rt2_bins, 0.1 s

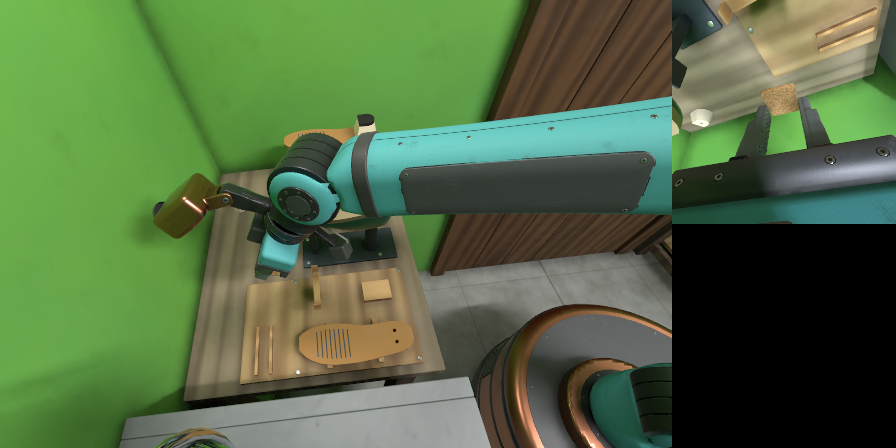R 819 -219 136, 46 -5 -88, 11 99 0, 33. Camera 682 50 593, 3 -60 -80, -100 3 -6

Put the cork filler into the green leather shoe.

0 118 115 136 128 128 135 185
